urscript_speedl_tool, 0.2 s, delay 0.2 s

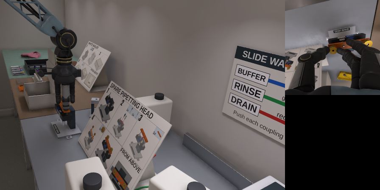R -295 435 931, -1 100 1, -31 -1 95, 20, tips 0 -21 176, 30 50 179, 0 23 177, -30 47 178. Camera 592, 3 37 93, 100 -8 0

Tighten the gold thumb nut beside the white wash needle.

speedl(in_tool([0.004, 0.003, 0.001, -0.04, 0.00, 1.80]), a=5)
rq_move(244)
set_thumb([0.000, -0.030, 0.010])
set_index([0.000, -0.008, -0.002])
set_middle([0.000, 0.000, 0.000])
set_ring([0.000, 0.000, 0.000])
